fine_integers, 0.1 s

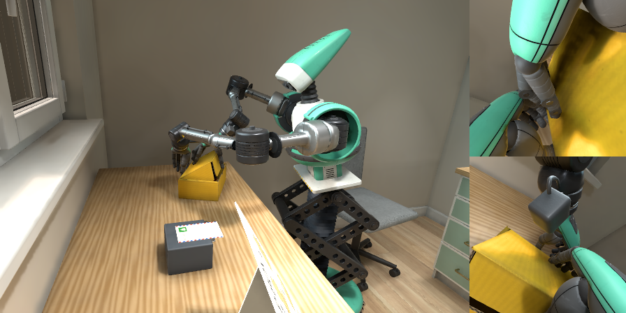R 468 -2 105, 5 0 -100, 98 -21 5, 96, tips 15 -9 124, 20 106 124, 3 106 123, -13 103 121, -28 98 106. L 568 -17 61, 8 -1 -100, 4 100 -1, 31, tips 14 -24 125, 21 -70 126, 4 -70 125, -12 -71 121, -27 -72 109. Base. Camera 467 1101 495, -9 -95 -31, -100 8 5
46751,-179,10468,24111,19551,615,9600,1452,-948,12370,2035,10564,12409,345,10624,12327,-1267,10337,12093,-2788,9778,10573,56831,-1710,6110,587,30597,-183,3122,1354,-2355,12465,2096,-6979,12551,384,-6976,12518,-1243,-7062,12140,-2739,-7247,10911,0,0,0

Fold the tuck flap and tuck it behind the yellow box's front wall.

46714,-256,9221,24493,19831,-39,8416,1540,-44,12588,2136,10038,12603,373,9961,12503,-1243,10056,12170,-2788,9782,10625,56889,-1752,5981,524,30629,-164,2971,1858,-2469,12453,2100,-6984,12550,382,-6980,12515,-1240,-7011,12142,-2749,-7299,10912,14,25,0
